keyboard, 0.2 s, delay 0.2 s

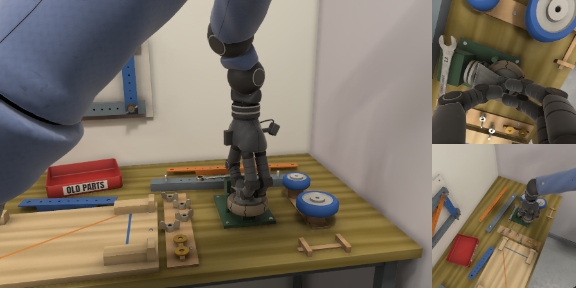R 59 365 779, 0 100 -1, 41 -1 -91, 0, tips 0 -14 159, 15 11 160, -15 7 159. Base. Camera 434, -1 30 95, 100 2 0

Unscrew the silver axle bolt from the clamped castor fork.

> d2 r1 s2 q20 j1 x1
